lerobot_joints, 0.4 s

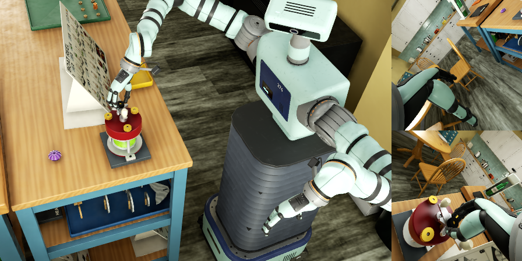R joints 108 67 -89 100 101 -62 57, 584 -160 188, -1 0 -100, 93 37 -1, 23, tips 13 23 104, 20 60 105, 4 59 105. L joints -27 84 66 123 122 -99 53, 355 448 249, 0 0 -100, -100 0 0, 81, tips 13 10 103, 18 -89 104, 3 -90 105. Torso joints 211. Base. Camera 854 865 1188, -33 -60 -73, -91 40 8
{"right_j1.pos": 107.7, "right_j2.pos": 67.4, "right_j3.pos": -89.3, "right_j4.pos": 99.8, "right_j5.pos": 101.1, "right_j6.pos": -61.8, "right_j7.pos": 56.9, "right_grip.pos": 29, "right_thumb_x.pos": 13.4, "right_thumb_y.pos": 23.4, "right_thumb_z.pos": 103.9, "right_index_x.pos": 20.0, "right_index_y.pos": 59.7, "right_index_z.pos": 105.3, "right_middle_x.pos": 4.4, "right_middle_y.pos": 58.9, "right_middle_z.pos": 104.9, "left_j1.pos": -27.4, "left_j2.pos": 83.7, "left_j3.pos": 66.4, "left_j4.pos": 122.7, "left_j5.pos": 121.8, "left_j6.pos": -99.5, "left_j7.pos": 52.8, "left_grip.pos": 100, "left_thumb_x.pos": 12.7, "left_thumb_y.pos": 10.3, "left_thumb_z.pos": 103.3, "left_index_x.pos": 17.8, "left_index_y.pos": -89.0, "left_index_z.pos": 104.3, "left_middle_x.pos": 3.4, "left_middle_y.pos": -89.5, "left_middle_z.pos": 105.3, "t1.pos": 211.0, "forward.pos": 0.0, "left.pos": 0.0, "turn_left.pos": 0.0}

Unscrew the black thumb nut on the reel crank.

{"right_j1.pos": 121.7, "right_j2.pos": 52.8, "right_j3.pos": -105.5, "right_j4.pos": 96.2, "right_j5.pos": 106.0, "right_j6.pos": -91.4, "right_j7.pos": 129.6, "right_grip.pos": 29, "right_thumb_x.pos": 12.8, "right_thumb_y.pos": 22.4, "right_thumb_z.pos": 103.9, "right_index_x.pos": 20.0, "right_index_y.pos": 57.6, "right_index_z.pos": 105.3, "right_middle_x.pos": 4.9, "right_middle_y.pos": 57.2, "right_middle_z.pos": 104.9, "left_j1.pos": -27.4, "left_j2.pos": 83.5, "left_j3.pos": 65.5, "left_j4.pos": 122.8, "left_j5.pos": 121.1, "left_j6.pos": -98.9, "left_j7.pos": 52.5, "left_grip.pos": 100, "left_thumb_x.pos": 12.7, "left_thumb_y.pos": 10.3, "left_thumb_z.pos": 103.3, "left_index_x.pos": 17.8, "left_index_y.pos": -89.0, "left_index_z.pos": 104.3, "left_middle_x.pos": 3.4, "left_middle_y.pos": -89.5, "left_middle_z.pos": 105.3, "t1.pos": 214.0, "forward.pos": 0.0, "left.pos": 0.1, "turn_left.pos": 0.0}
